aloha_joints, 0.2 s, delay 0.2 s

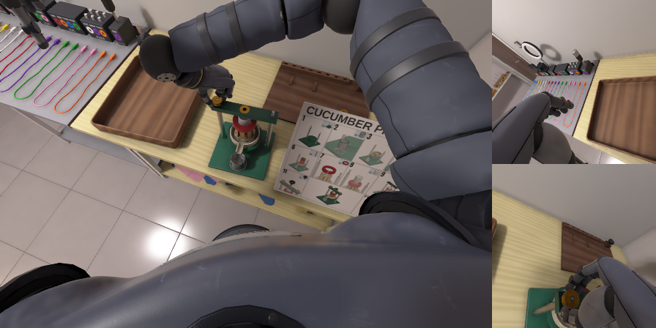R joints 96 4 -107 92 73 -104 144, 511 -15 211, 0 0 -100, 54 -84 0, 23, tips 15 26 125, 24 63 126, 7 65 126, -10 43 56, -22 42 51. L joints 96 54 -68 108 67 -99 62, 552 270 430, 1 0 -100, -97 -26 0, 96, tips 15 12 123, 21 -106 124, 4 -106 125, -13 -107 122, -28 -104 102. Torso joints 767. Base. Head -12 66. Camera 109 -12 654, 40 -8 -91, -21 -98 0
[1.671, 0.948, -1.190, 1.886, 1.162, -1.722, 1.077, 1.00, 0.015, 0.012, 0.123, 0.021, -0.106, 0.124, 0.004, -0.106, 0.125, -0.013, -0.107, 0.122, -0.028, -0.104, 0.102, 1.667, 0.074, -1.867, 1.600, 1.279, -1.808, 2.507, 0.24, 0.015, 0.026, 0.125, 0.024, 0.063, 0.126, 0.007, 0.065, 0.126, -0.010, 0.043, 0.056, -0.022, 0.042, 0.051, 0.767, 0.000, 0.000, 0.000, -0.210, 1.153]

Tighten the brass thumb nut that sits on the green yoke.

[1.671, 0.946, -1.191, 1.888, 1.161, -1.723, 1.080, 1.00, 0.015, 0.012, 0.123, 0.021, -0.106, 0.124, 0.004, -0.106, 0.125, -0.013, -0.107, 0.122, -0.028, -0.104, 0.102, 1.713, 0.153, -1.915, 1.758, 1.150, -1.650, 2.288, 0.36, 0.016, 0.020, 0.125, 0.024, 0.072, 0.126, 0.007, 0.071, 0.126, -0.010, 0.041, 0.058, -0.022, 0.041, 0.052, 0.767, 0.000, 0.000, 0.000, -0.211, 1.153]
